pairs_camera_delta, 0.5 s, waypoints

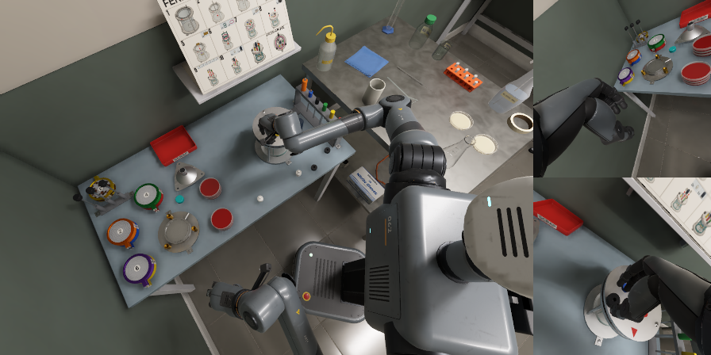R 6 -166 981, 2 40 92, -48 -80 36, 36, tips 17 20 124, 26 72 125, 6 72 125, -13 40 65. L -109 337 726, 1 41 91, 99 13 -7, 37, tips 17 -20 124, 26 -73 125, 6 -73 125, -13 -40 66. Base. Camera 1043, -2 -40 -92

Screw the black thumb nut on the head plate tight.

R: position x=+1 y=+3 z=-2 rotation rx=-0.9 ry=-22.2 rz=-50.3 thumb thumb_x=+0 thumb_y=+0 thumb_z=+0 index index_x=+0 index_y=+0 index_z=+0 middle middle_x=+0 middle_y=+1 middle_z=+0 ring ring_x=+0 ring_y=+1 ring_z=+1 | L: position x=+0 y=+0 z=+0 grip=+1 thumb thumb_x=+0 thumb_y=+0 thumb_z=+0 index index_x=+0 index_y=+0 index_z=+0 middle middle_x=+0 middle_y=+0 middle_z=+0 ring ring_x=+0 ring_y=+0 ring_z=+0 | base forward=+0 left=+0 turn_left=+0.0
